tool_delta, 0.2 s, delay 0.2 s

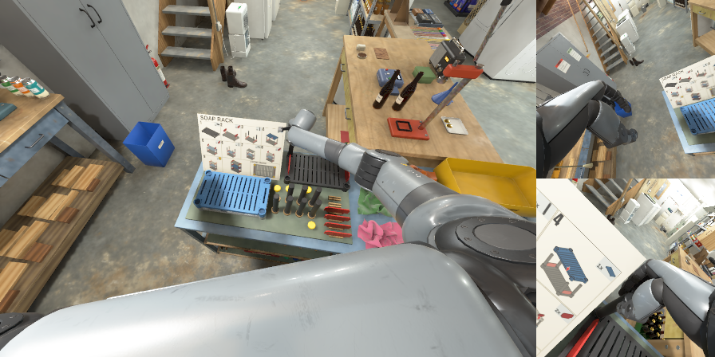R 118 671 646, 1 100 1, -3 -1 100, 14, tips 16 31 123, 25 59 125, 6 64 124, -13 42 57. L -452 156 277, 0 100 0, 17 0 -99, 20, tips 17 -21 123, 26 -71 125, 6 -44 75, -13 -40 67. Base. Head -10 59. Camera 855, 0 86 52, 100 0 0

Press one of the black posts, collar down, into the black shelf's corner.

R500500504500500500486t500502500i500499500m500499500r500499500 L500500500500500500501t500500500i500500500m500500500r500500499 B500500500 E501500
